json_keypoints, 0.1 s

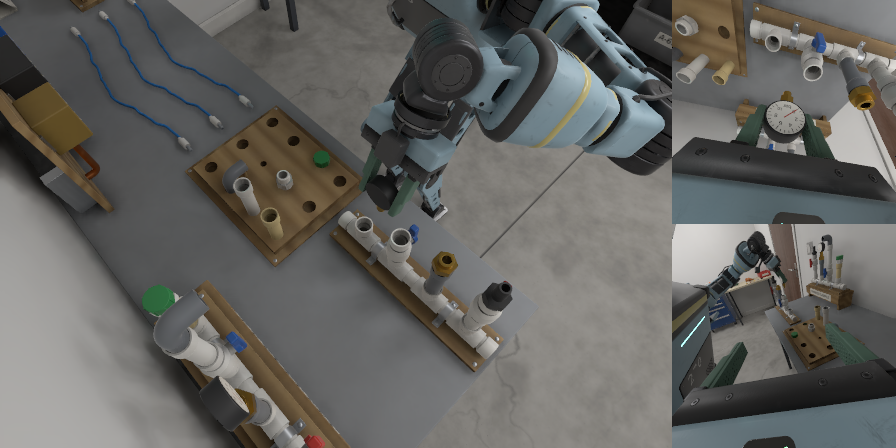R 392 -231 1147, 20 96 -18, 98 -20 -1, 110. L 529 370 1104, 43 4 -90, -10 100 0, 49. Base. Camera 754 592 1637, -24 -38 -89, -79 61 -5
{"right": {"points": [368.3, -346.3, 1168.4, 328.7, -217.3, 1147.6, 456.0, -244.0, 1146.8]}, "left": {"points": [477.4, 364.4, 1212.0, 526.1, 403.8, 1104.0, 532.7, 335.4, 1104.0]}, "base": [0.0, 0.0, 0.000]}

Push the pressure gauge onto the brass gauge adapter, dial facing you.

{"right": {"points": [368.2, -346.2, 1168.6, 328.7, -217.3, 1147.6, 455.9, -244.0, 1146.9]}, "left": {"points": [468.9, 416.8, 1229.9, 518.0, 451.6, 1122.0, 523.8, 393.1, 1121.8]}, "base": [-0.1, 0.2, 0.000]}
